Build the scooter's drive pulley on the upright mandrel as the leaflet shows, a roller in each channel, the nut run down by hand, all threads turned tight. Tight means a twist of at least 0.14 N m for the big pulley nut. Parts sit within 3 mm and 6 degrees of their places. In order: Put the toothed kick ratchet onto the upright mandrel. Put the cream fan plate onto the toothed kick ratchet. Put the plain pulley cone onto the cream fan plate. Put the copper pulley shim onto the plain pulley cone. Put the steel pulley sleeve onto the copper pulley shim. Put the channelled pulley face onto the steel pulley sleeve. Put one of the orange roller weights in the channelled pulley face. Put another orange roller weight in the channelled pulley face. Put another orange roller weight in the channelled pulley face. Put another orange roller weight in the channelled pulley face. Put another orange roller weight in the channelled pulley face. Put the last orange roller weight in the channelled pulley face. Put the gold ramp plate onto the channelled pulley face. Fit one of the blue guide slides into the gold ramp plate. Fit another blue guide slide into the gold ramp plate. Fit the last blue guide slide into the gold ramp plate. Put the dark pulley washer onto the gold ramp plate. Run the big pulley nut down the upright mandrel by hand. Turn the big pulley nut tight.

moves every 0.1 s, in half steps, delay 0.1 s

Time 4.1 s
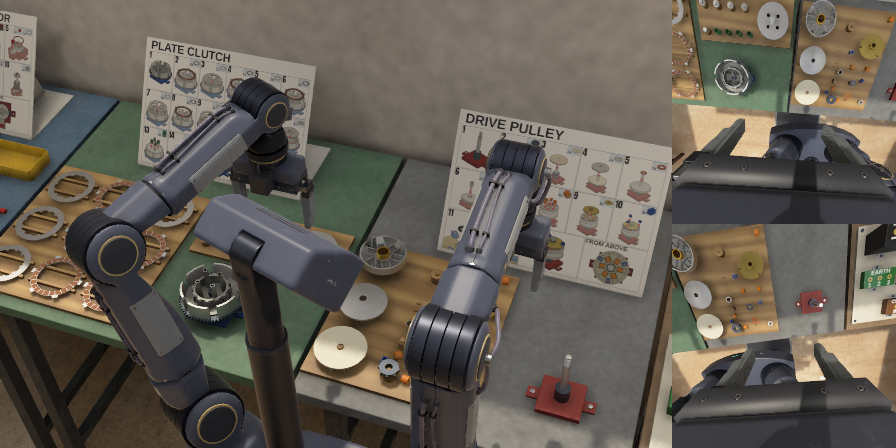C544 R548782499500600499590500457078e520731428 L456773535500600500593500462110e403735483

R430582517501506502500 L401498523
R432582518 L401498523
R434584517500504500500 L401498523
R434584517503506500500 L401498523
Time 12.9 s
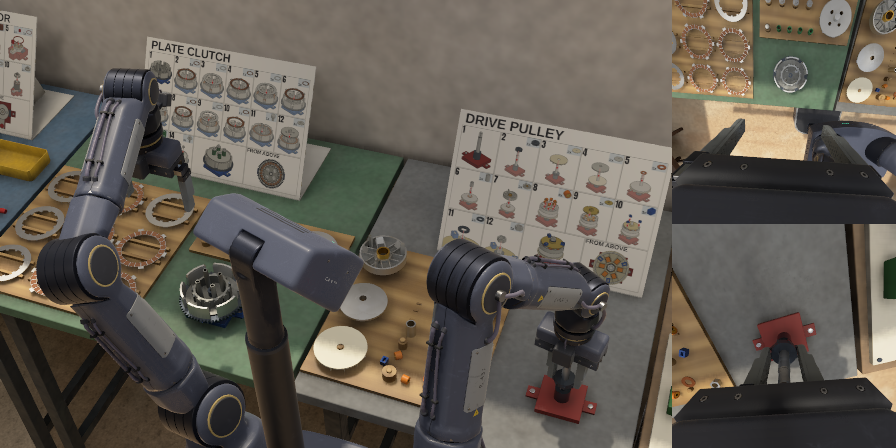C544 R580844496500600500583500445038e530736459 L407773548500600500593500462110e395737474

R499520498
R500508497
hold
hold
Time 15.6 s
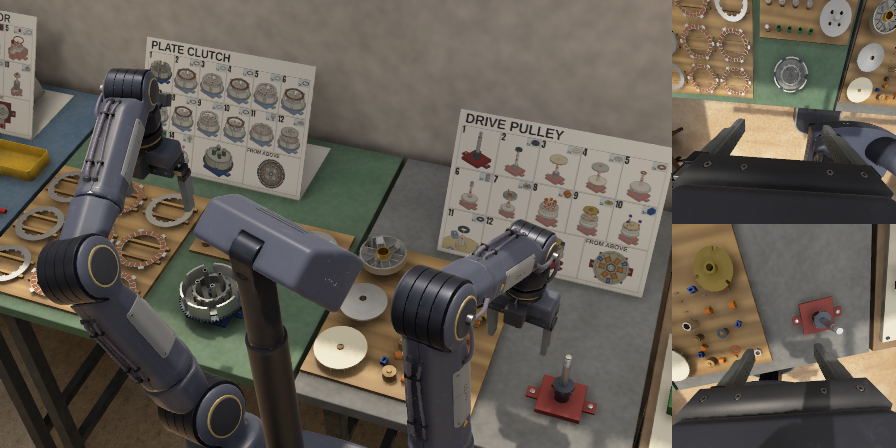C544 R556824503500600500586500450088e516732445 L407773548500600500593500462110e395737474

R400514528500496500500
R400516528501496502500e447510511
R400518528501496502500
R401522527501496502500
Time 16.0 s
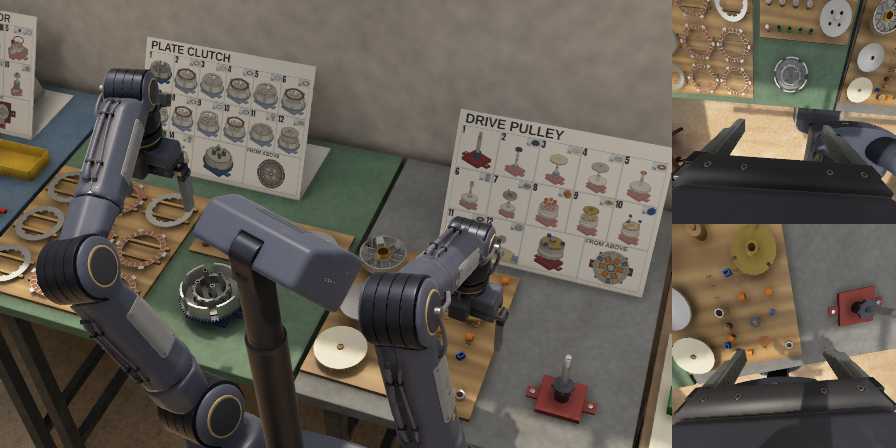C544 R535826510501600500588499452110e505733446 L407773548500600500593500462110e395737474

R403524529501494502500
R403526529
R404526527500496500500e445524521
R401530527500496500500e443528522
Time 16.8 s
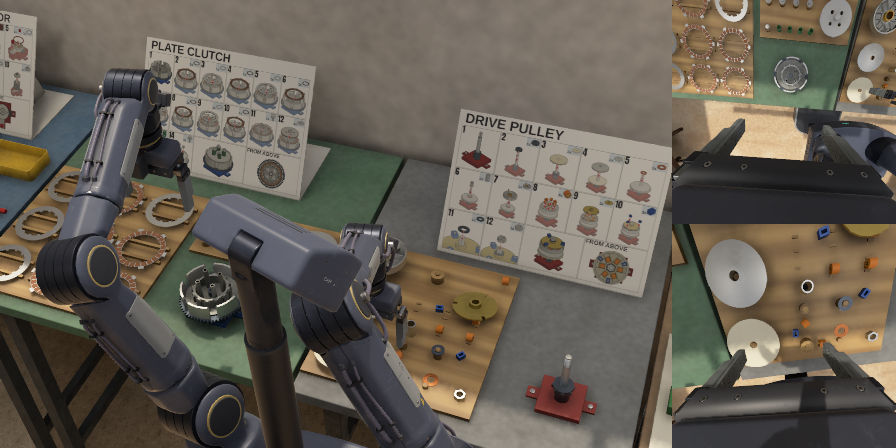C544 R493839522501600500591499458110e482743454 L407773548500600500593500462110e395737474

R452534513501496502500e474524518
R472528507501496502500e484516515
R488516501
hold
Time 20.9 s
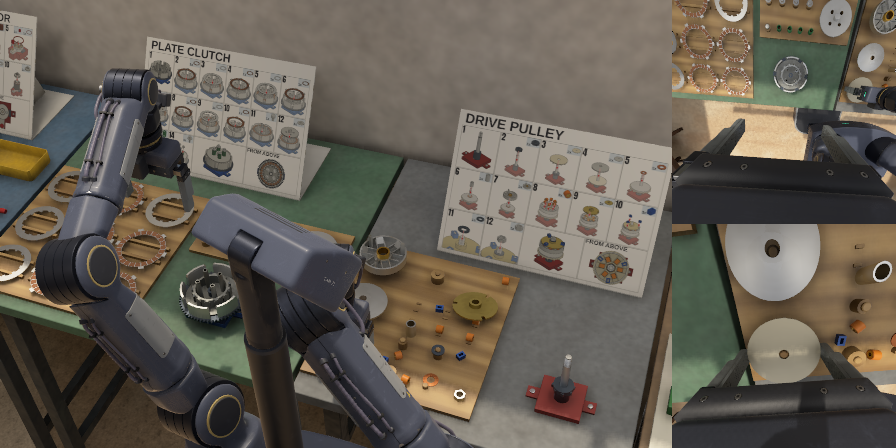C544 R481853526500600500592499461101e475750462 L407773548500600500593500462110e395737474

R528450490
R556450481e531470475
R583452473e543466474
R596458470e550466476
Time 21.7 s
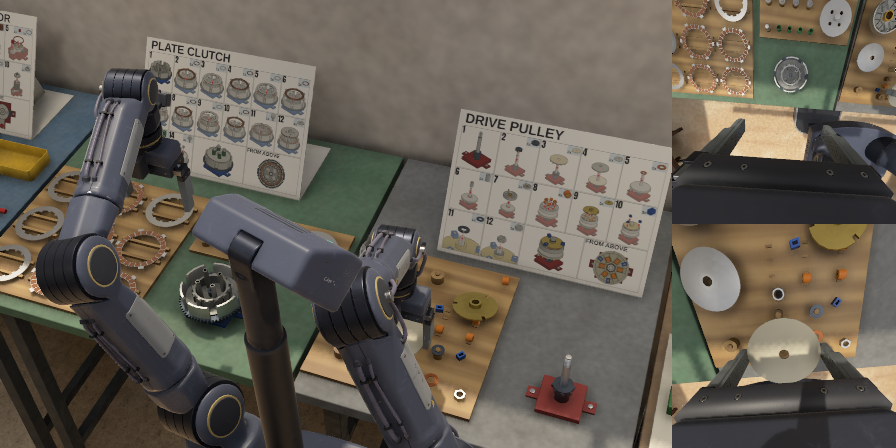C544 R511835517500600500592500461101e491738452 L407773548500600500593500462110e395737474

R606472467499498498500e556480481
R606472467e558484483
R608472466e558486483
R608474466e554488485
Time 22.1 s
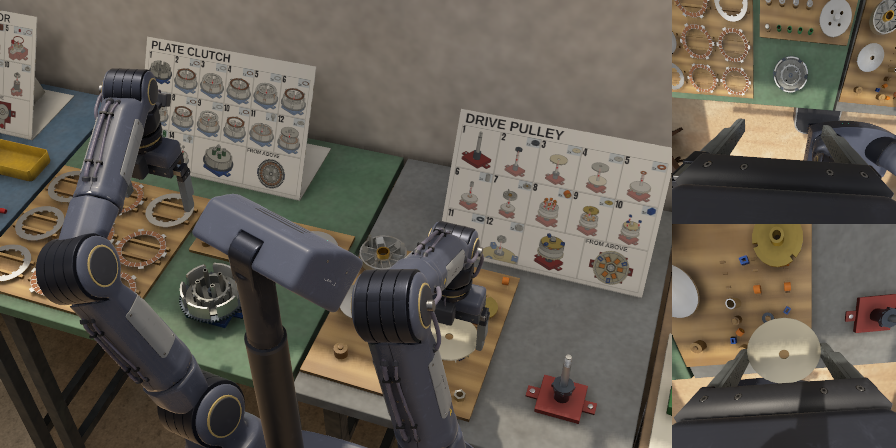C544 R533829510500600500592500462101e504734448 L407773548500600500593500462110e395737474

R608476466e553492489
R610476464e553494489
R606478467e551496493
R605482468e549498497
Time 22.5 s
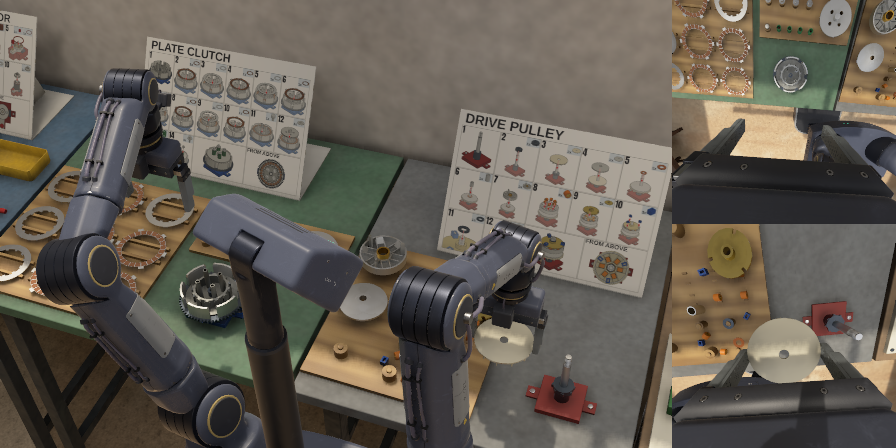C544 R556825503500600500592500462101e516732445 L407773548500600500593500462110e395737474

R599486470e545502502
R587490472e538504506
R567498478e529504510
R544504485e519502511
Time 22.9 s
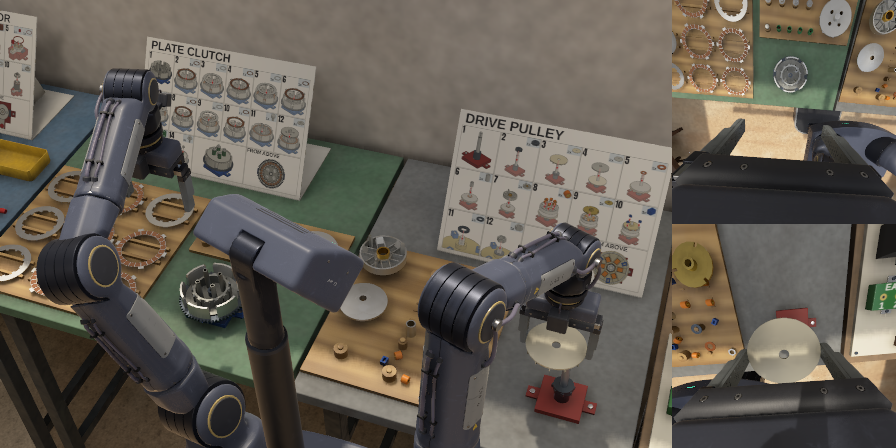C544 R576822497500600499592500462101e526732445 L407773548500600500593500462110e395737474

R522504493e509502508
hold
hold
R500498497
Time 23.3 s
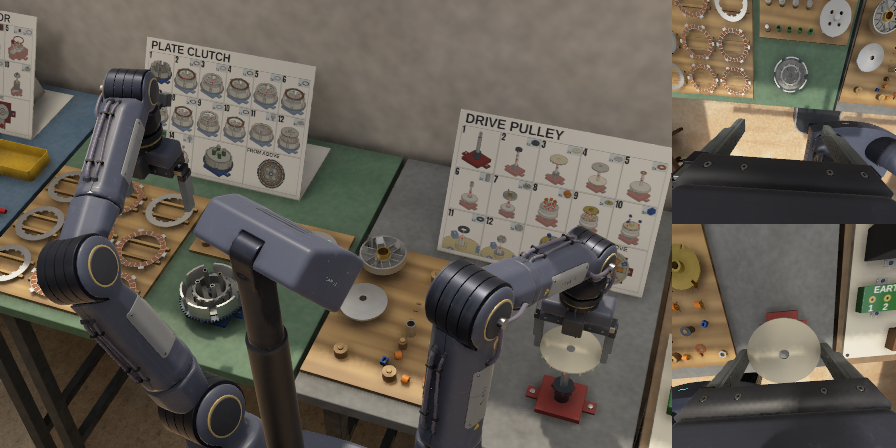C544 R580823496500600499592499462101e529732446 L407773548500600500593500462110e395737474

hold
hold
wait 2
R498508497
R498518497
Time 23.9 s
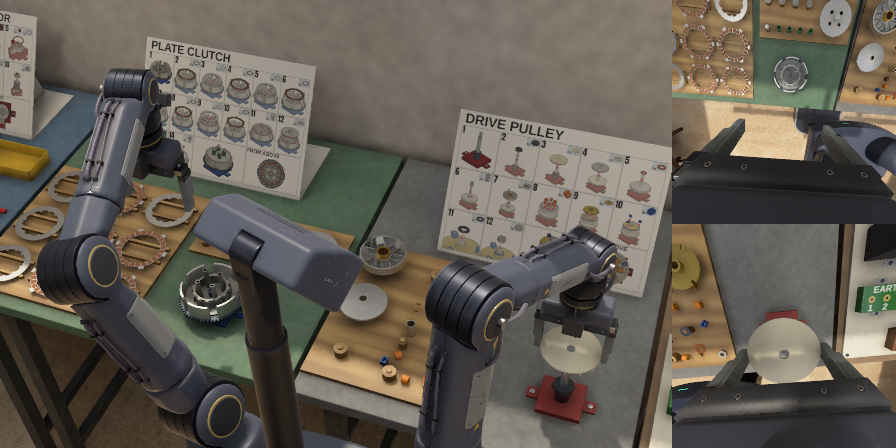C544 R580823496500600499592499462101e529732446 L407773548500600500593500462110e395737474

R499526498
R499532498501498502500
R500542497
R500550497500500500500
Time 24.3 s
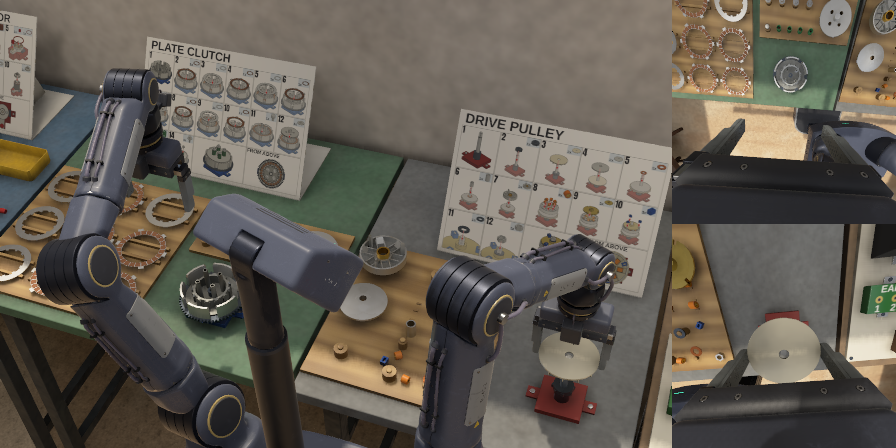C544 R580828496500600499593500462101e529733449 L407773548500600500593500462110e395737474

R500554497
R500554497
R500550497
R500542497
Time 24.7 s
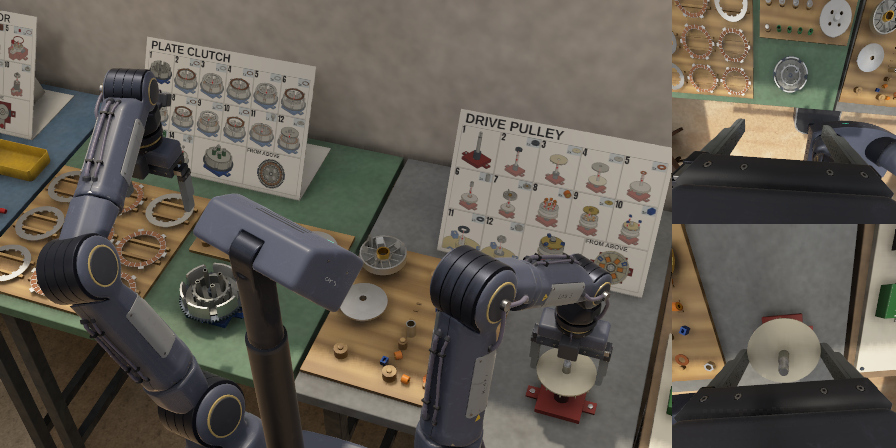C544 R580840496500600499593500462101e531735456 L407773548500600500593500462110e395737474

R500530497
R500520497
R500508497
R500502497
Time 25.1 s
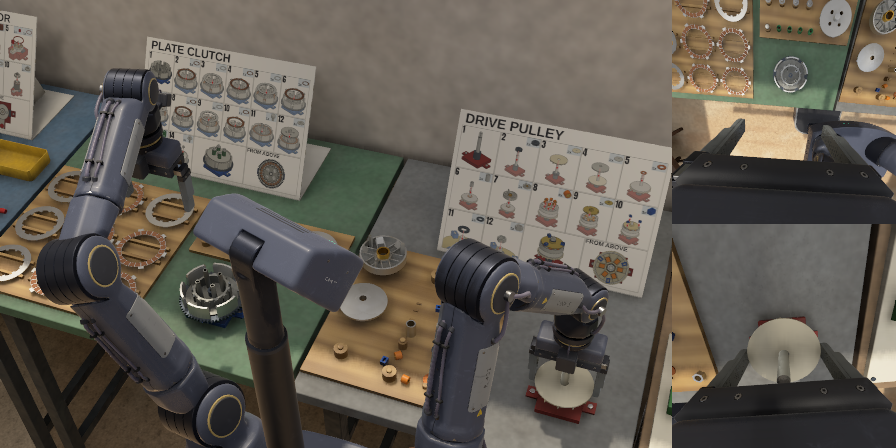C544 R580847496500600499593500462101e533737460 L407773548500600500593500462110e395737474

hold
hold
R500500497500500500510
hold
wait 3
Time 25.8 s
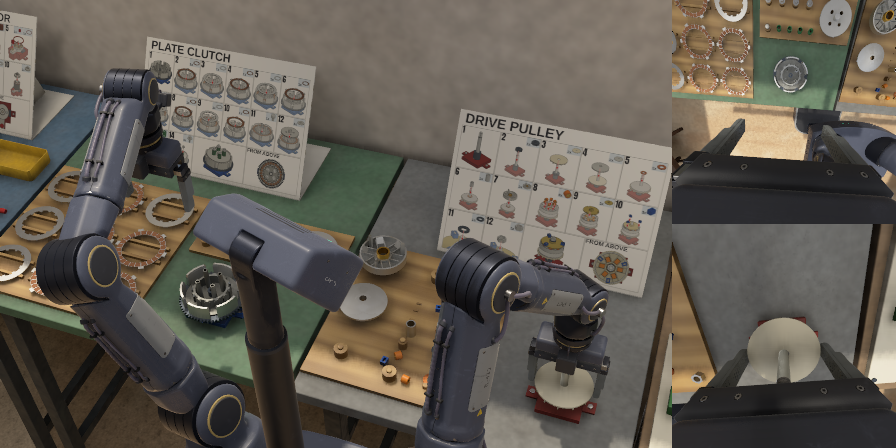C544 R580847495500600499593500462110e533737460 L407773548500600500593500462110e395737474

hold
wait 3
R499482498e489496493
R499462498e485490481
R496436501e483484462
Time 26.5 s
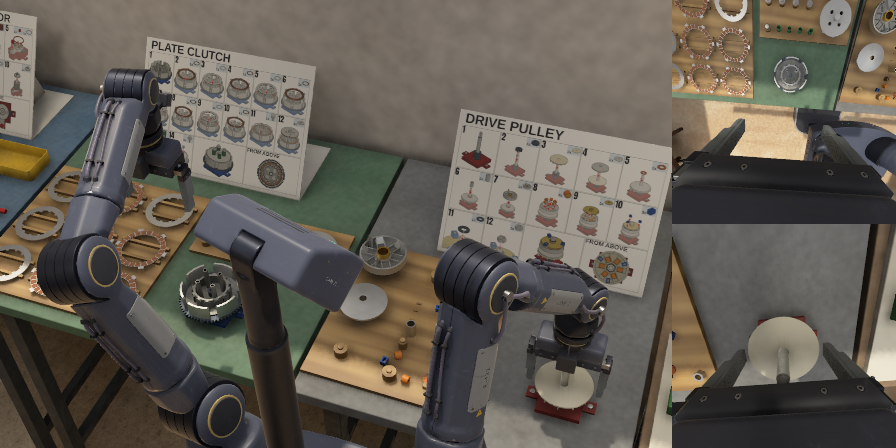C544 R580845495500600499593500462110e533737460 L407773548500600500593500462110e395737474

R489420506e480482452
R466422522e472486458
R439434538e462490474
R419454552e454496493
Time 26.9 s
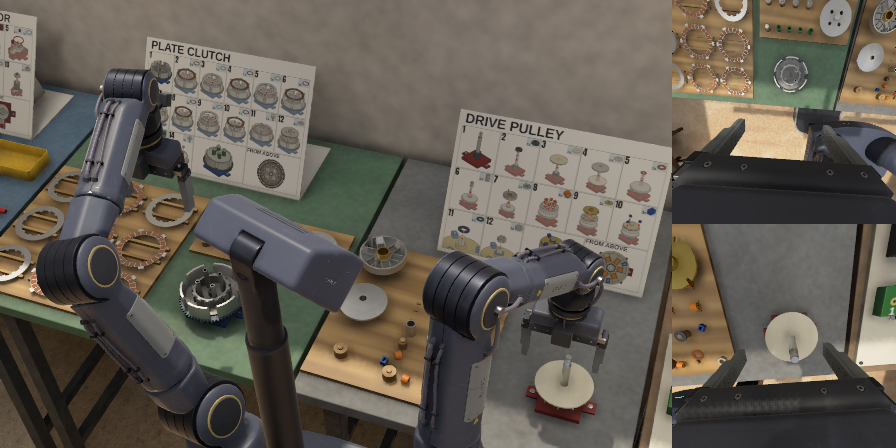C544 R575830499500600500593500462110e528733451 L407773548500600500593500462110e395737474

R409476556e450502511
R406492559e449506523
R403500561e448508528
R405508560e449512533
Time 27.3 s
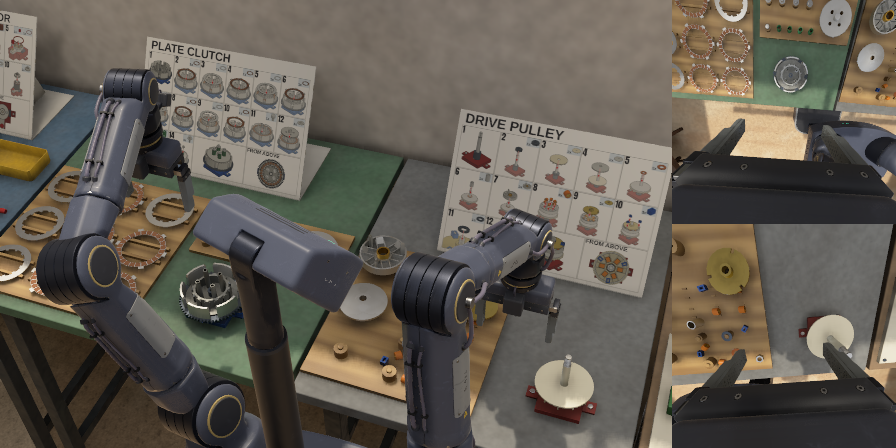C544 R556825512500600499593499462110e518733452 L407773548500600500593500462110e395737474

R408514558e450516534
R408518558e450520537
R409520559e450522537
R411522558503502500500e451526538
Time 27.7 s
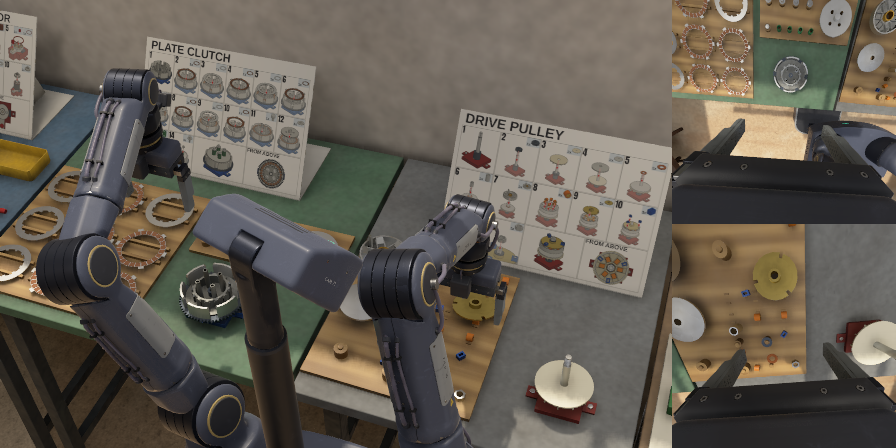C544 R536829525500600499593499462110e506737460 L407773548500600500593500462110e395737474

R409524556e451528538
R409526556e454532539
R411530558e454538542
R412534557e455542543
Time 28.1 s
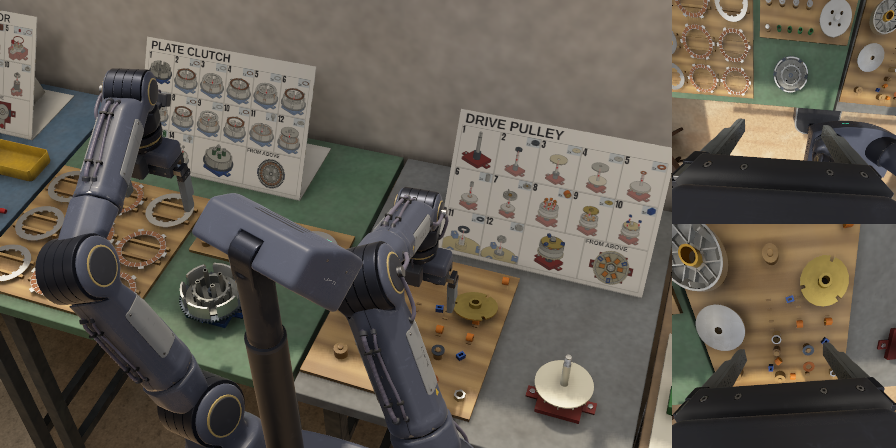C544 R517834538501600500592499461110e496743468 L407773548500600500593500462110e395737474

R414536555e459544542
R419536552e463546540
R432534543e469544535
R451530531e478534527
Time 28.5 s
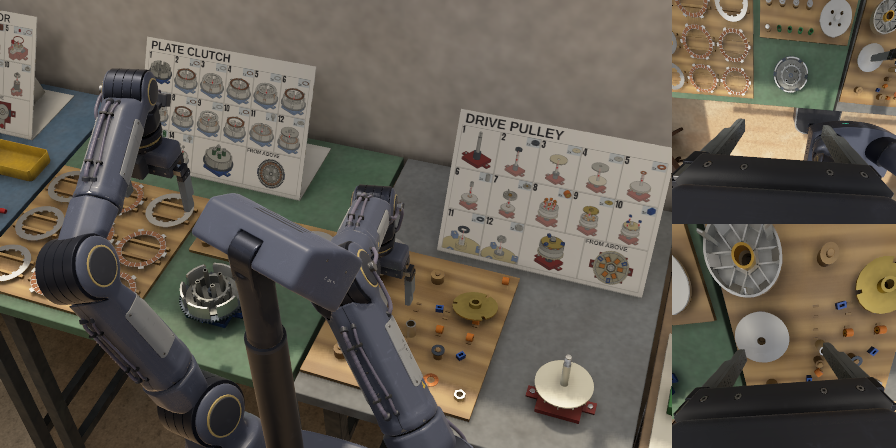C544 R499842550501600499592499461110e487752477 L407773548500600500593500462110e395737474

R471524518e486524518
R486514508
R496504501
hold
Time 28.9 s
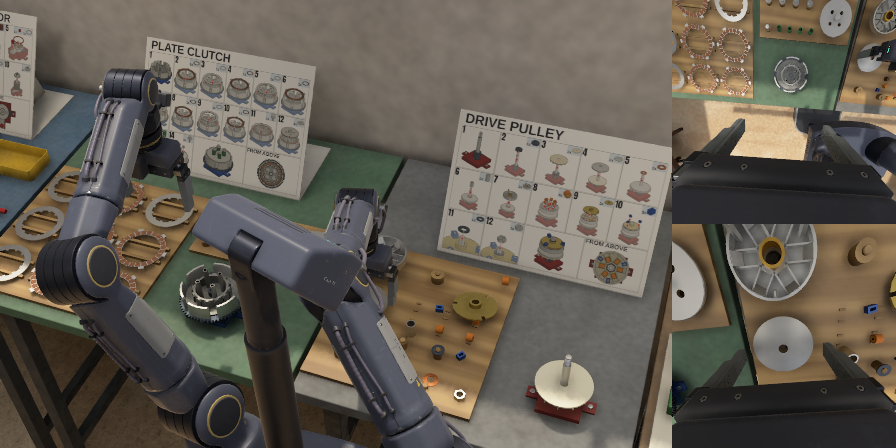C544 R493847554500600500592499461110e483758482 L407773548500600500593500462110e395737474

hold
R502498499
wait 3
R502512499
R502526499
R500528497
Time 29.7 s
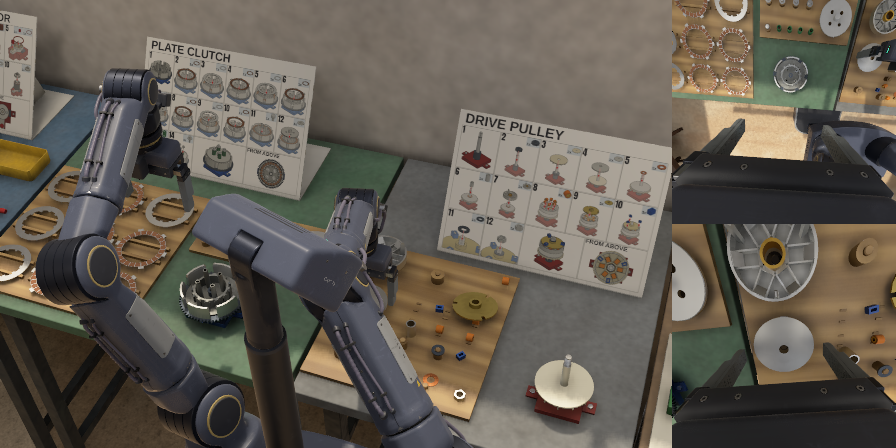C544 R493847554500600500592500461110e483758482 L407773548500600500593500462110e395737474

R500520497
hold
hold
hold
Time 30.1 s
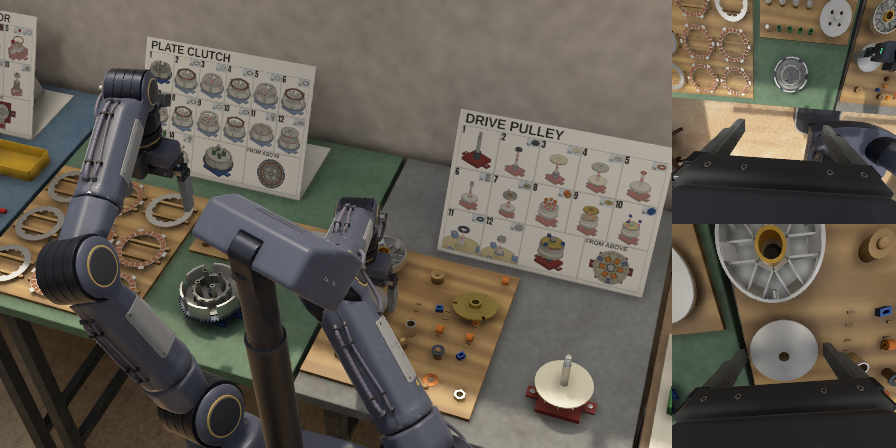C544 R493852554500600500592500461110e483760484 L407773548500600500593500462110e395737474

R502500496500500500460
R502500496500500500460
R500498497500500500460
hold
hold
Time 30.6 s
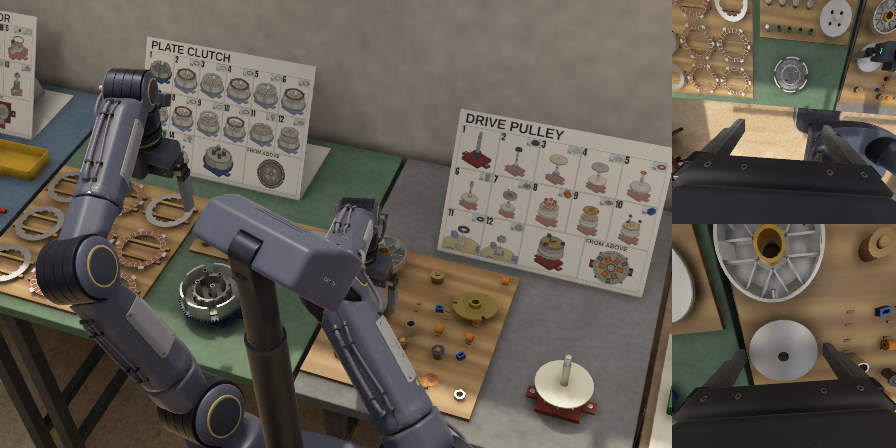C544 R493852554500600500592500461110e483760483 L407773548500600500593500462110e395737474

R502498499501500502460
R502498499501500502490
R502498499500500500490
R500500497500500500490
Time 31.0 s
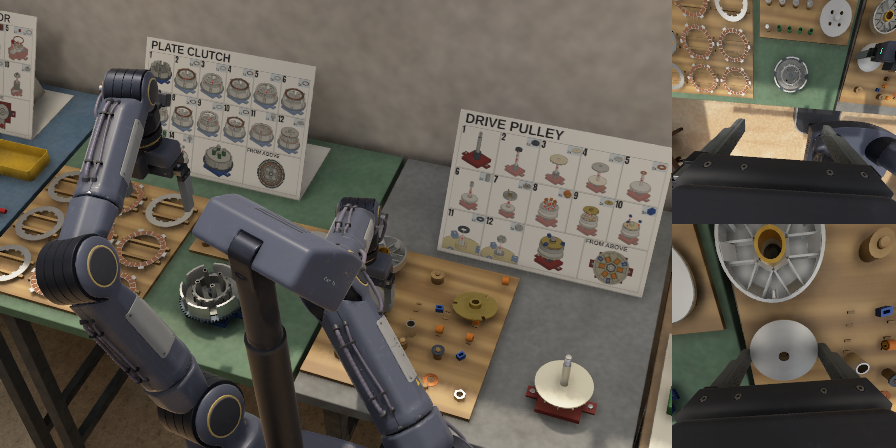C544 R493852554500600500592500461096e483760483 L407773548500600500593500462110e395737474

hold
hold
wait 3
R500482497
R506464495
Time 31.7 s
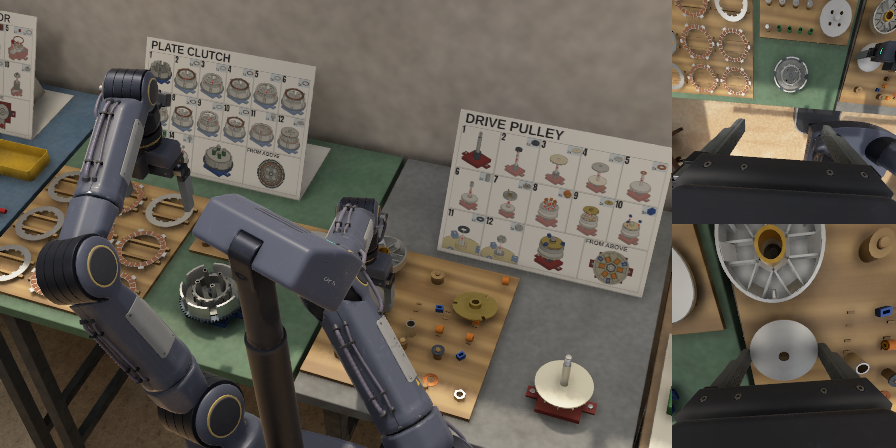C544 R493852554500600500592500461096e483760483 L407773548500600500593500462110e395737474

R526450482
R553448463
R574452449e529454462
R587458442e533456461
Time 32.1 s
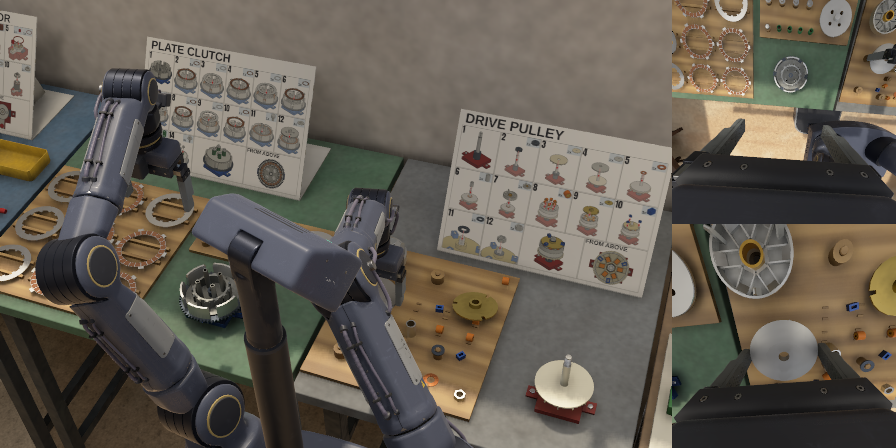C544 R500842549500600500592500461096e486754479 L407773548500600500593500462110e395737474

R590464439e539458462
R594466438
R596468437
R597470436
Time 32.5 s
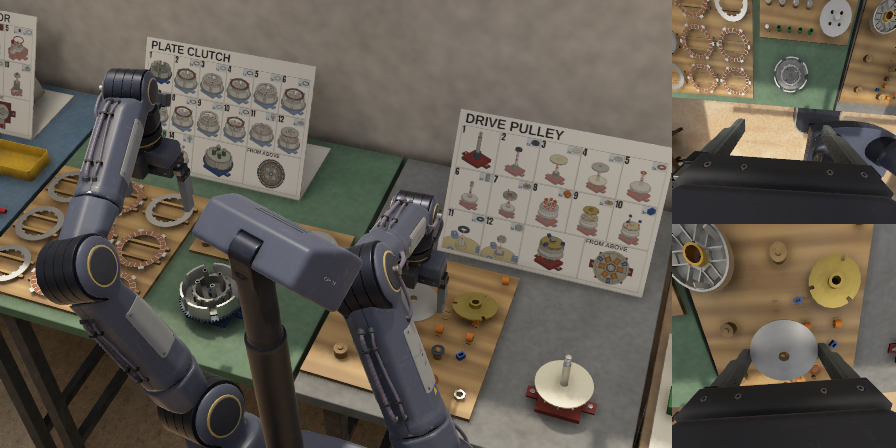C544 R519835536500600500592501461096e495744470 L407773548500600500593500462110e395737474

R596472434
R594474436e545474464
R594474438e544480465
R597474436e548480464
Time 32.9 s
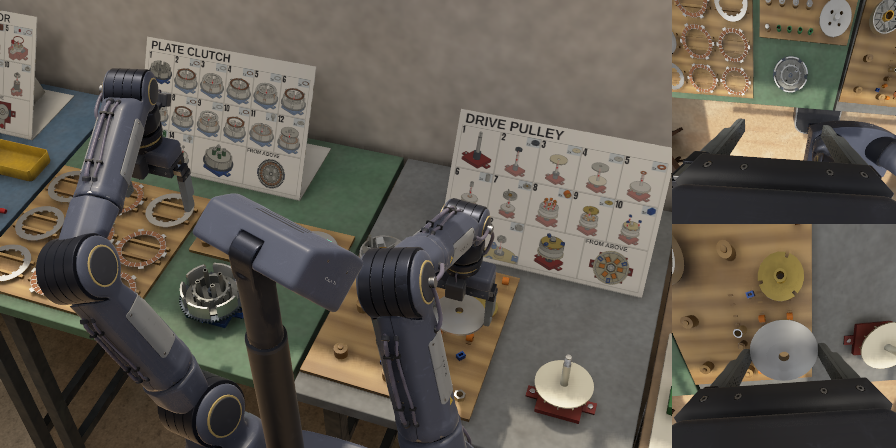C544 R539830523500600500592501462096e506737461 L407773548500600500593500462110e395737474

R597476436e551484462
R597478436e551486465
R596482437
R591482438499498498500
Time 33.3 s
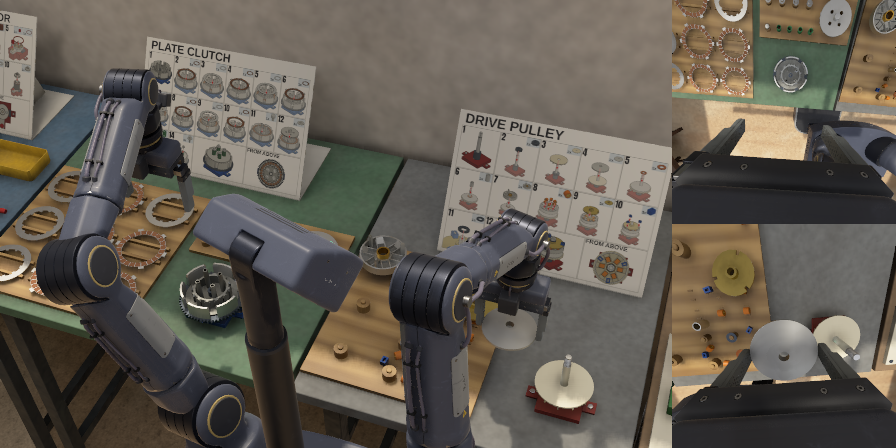C544 R559825510499600500592501462096e517733453 L407773548500600500593500462110e395737474

R588486441
R580490447
R557498460
R537504473e514502499
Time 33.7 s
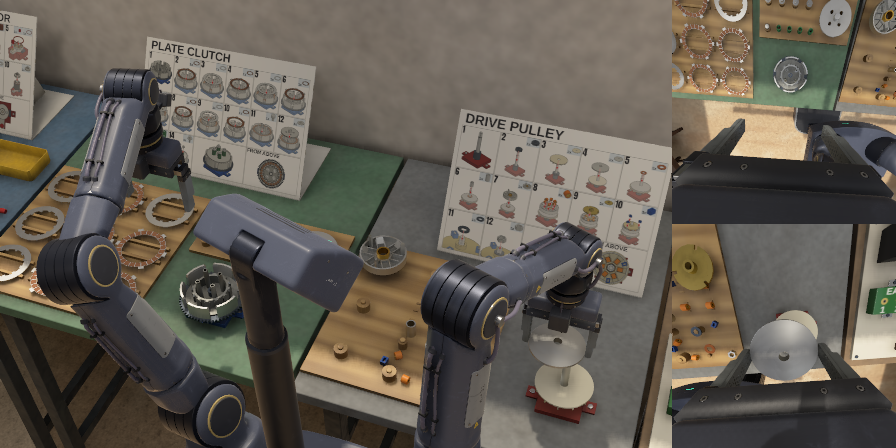C544 R577823498500600500593500462096e527732446 L407773548500600500593500462110e395737474

R519504485e505502503
R506500495e500500503
hold
hold
hold
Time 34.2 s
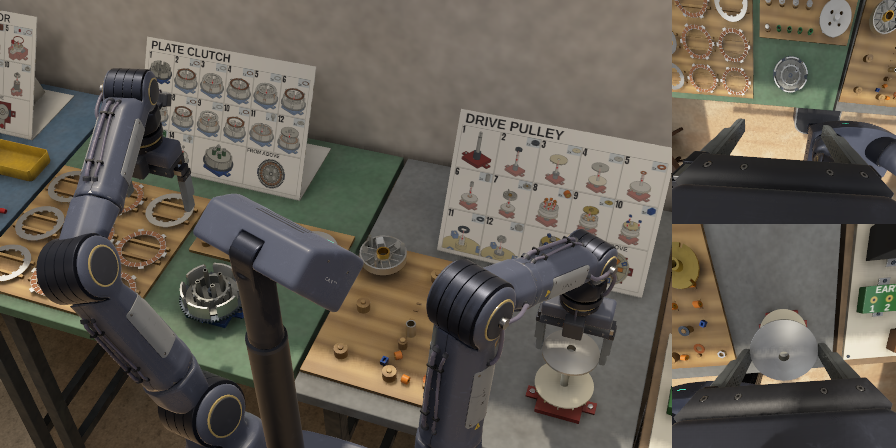C544 R580824495500600500593500462096e529732446 L407773548500600500593500462110e395737474

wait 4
R499508498
R498518497
R498524497503500500500
R499530498
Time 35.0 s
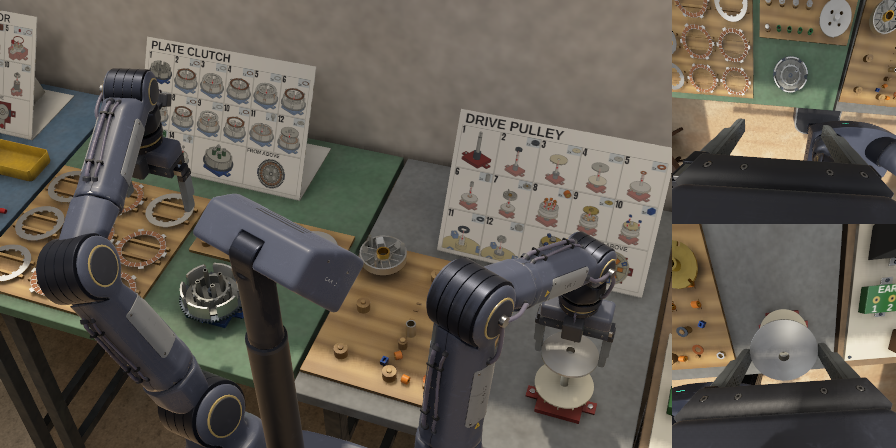C544 R580826495500600500593500462096e529733447 L407773548500600500593500462110e395737474

R500542497
R500554497
R499558498
R500560497
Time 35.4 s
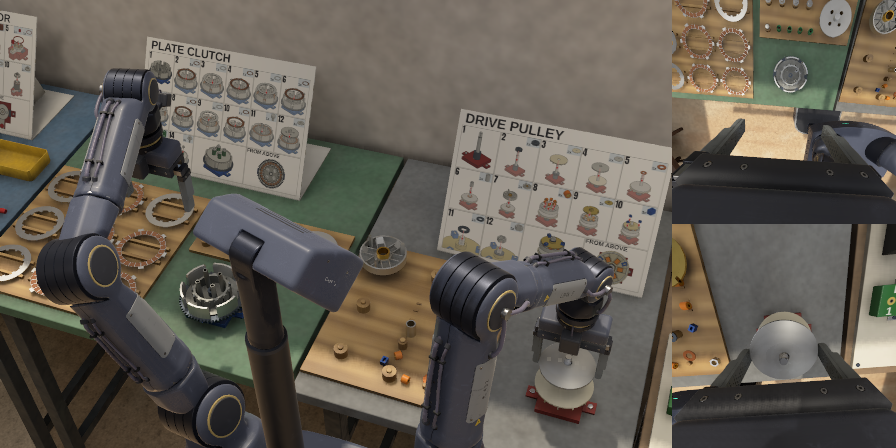C544 R580835496500600501593500462096e531734452 L407773548500600500593500462110e395737474

R500546497
R499528496500500500500
hold
R500502497
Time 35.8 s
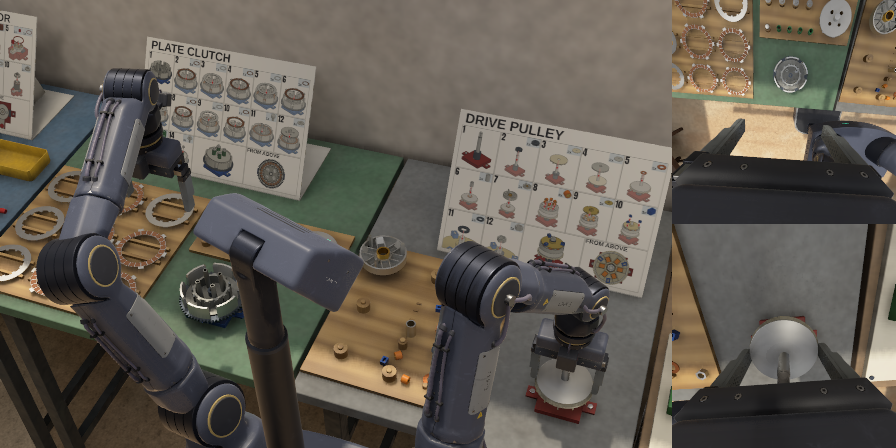C544 R580845496500600501593500462096e533736458 L407773548500600500593500462110e395737474

hold
R500498497
R500500497500500500511
hold
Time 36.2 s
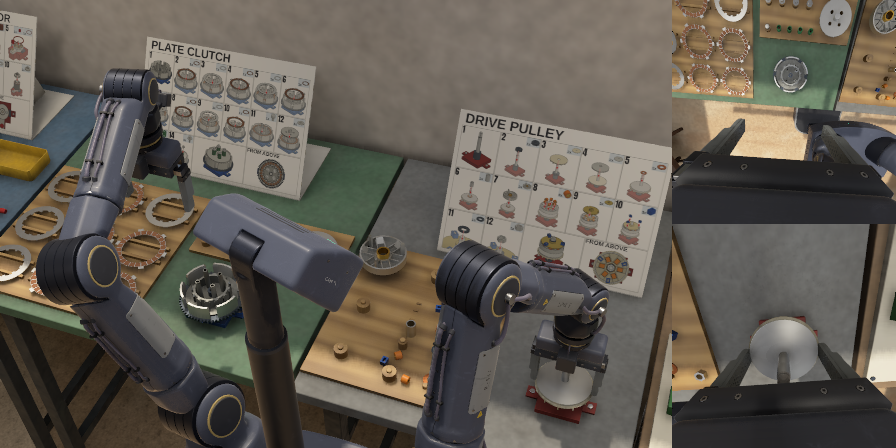C544 R580846495500600501593500462096e533736458 L407773548500600500593500462110e395737474

hold
hold
hold
hold
hold
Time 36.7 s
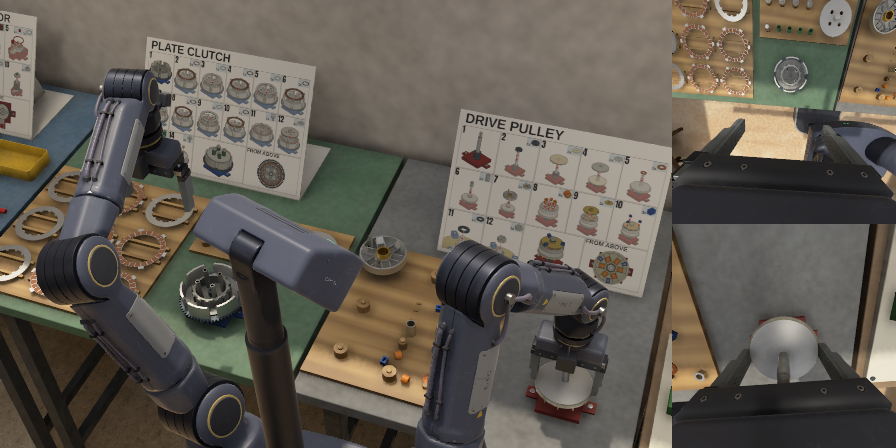C544 R580846495500600501593500462101e533736459 L407773548500600500593500462110e395737474

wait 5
R500498500
hold
hold
hold
R499484498e491498495
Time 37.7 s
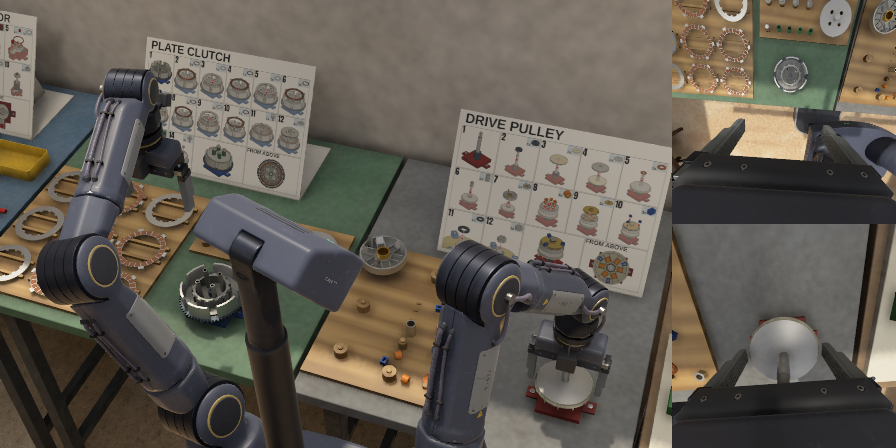C544 R580846496500600501593500462107e533736459 L407773548500600500593500462110e395737474

R499464498e486492483
R499440498
R492424499
R470420504
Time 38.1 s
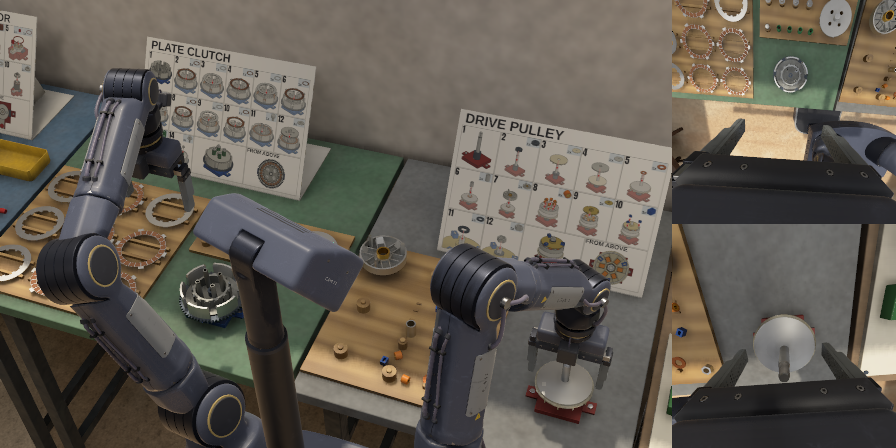C544 R580839496500600501593500462107e531734454 L407773548500600500593500462110e395737474

R443426509500500500460e465486446
R418452516498500501460e456490461
R404482520498502501460
R398506519
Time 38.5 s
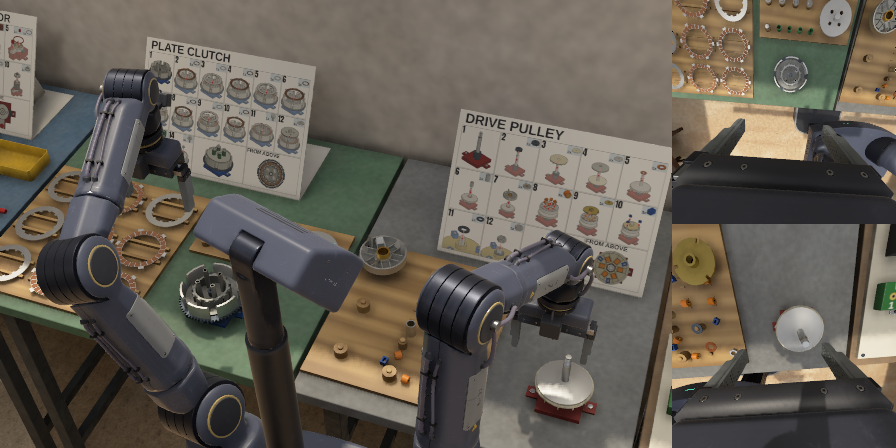C544 R569824498500600501593500462107e524731443 L407773548500600500593500462110e395737474

R395520519500500500500
R398532519500500500460
R405540519500500500463
R407546518e447510527
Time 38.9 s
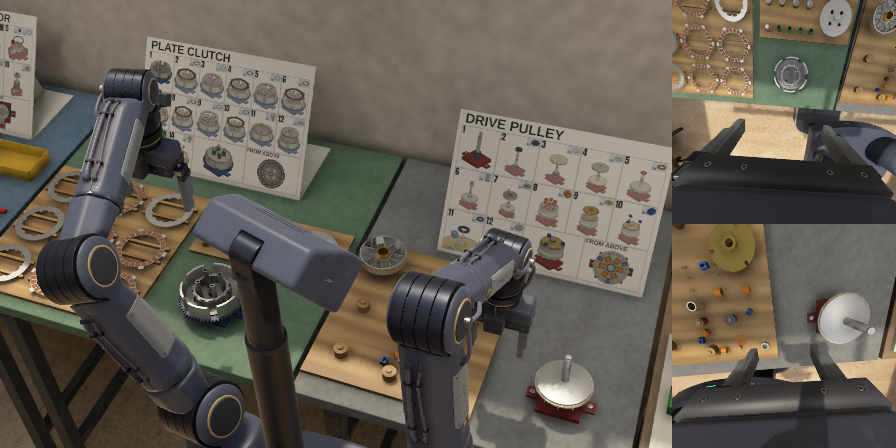C544 R548828503501600500592499461067e514732443 L407773548500600500593500462110e395737474

R411550517501500502500e447512529
R423554515e455514533
R436554512e463516534
R458548508
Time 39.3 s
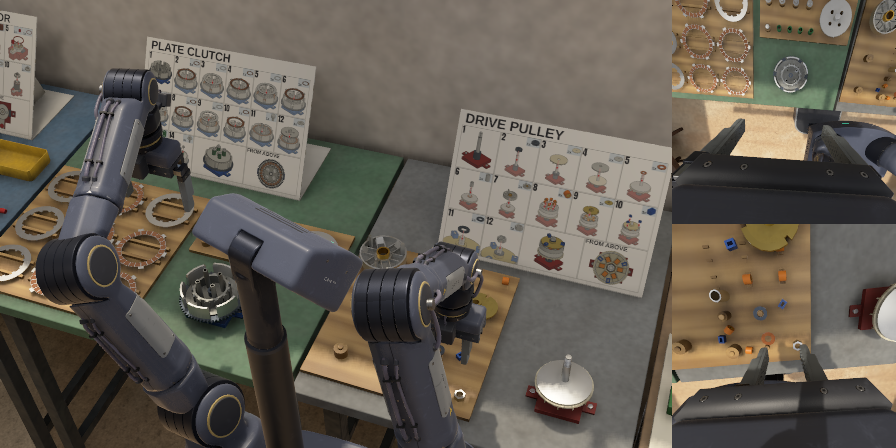C544 R529839507501600500592499461044e503734449 L407773548500600500593500462110e395737474

R476536501
R492520499
hold
hold
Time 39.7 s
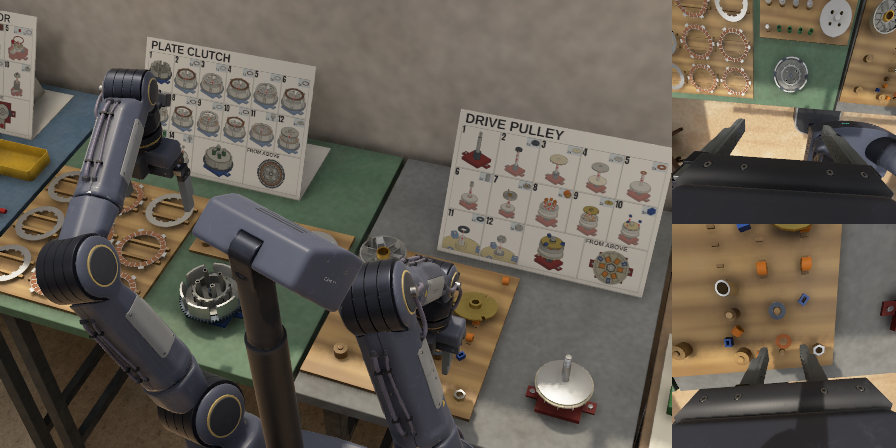C544 R522847508501600500592499461044e499736454 L407773548500600500593500462110e395737474

R500498497
hold
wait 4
R502516499
R502534499
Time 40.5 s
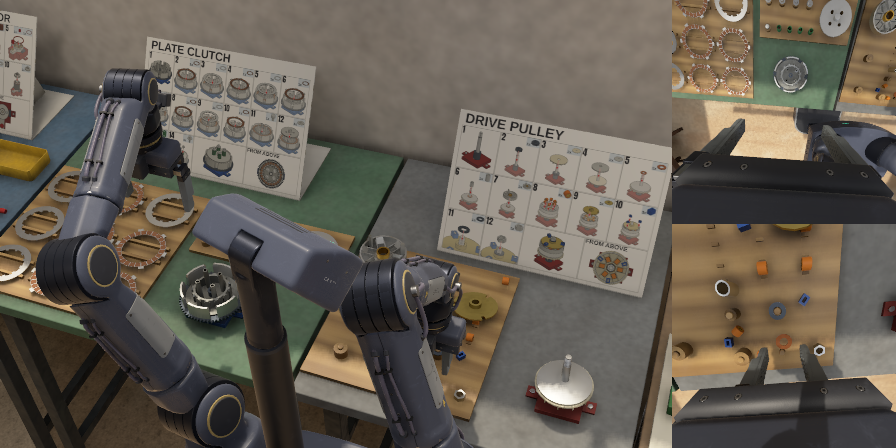C544 R522847508500600500592500462044e499736454 L407773548500600500593500462110e395737474

R502540499
R500534497
R500526497
R500518497
